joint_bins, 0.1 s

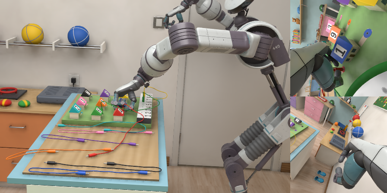R joints 151 95 -90 128 87 -86 34, 523 -457 401, -1 1 -100, 100 0 -1, 8, tips 24 38 133, 27 78 136, 8 54 93. L joints -49 138 52 112 40 -85 75, 730 299 57, -4 61 -79, -100 -7 0, 5, tips 24 -40 133, 26 -77 136, 9 -55 90. Torso joints 400. Base. Camera 457 2134 688, 8 -96 -28, -99 -10 5

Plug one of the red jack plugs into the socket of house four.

128 128 128 128 128 128 128 17 128 128 128 128 128 128 128 128 128 130 127 128 129 129 128 127 9 128 128 128 128 128 128 128 128 128 128 128 128 128
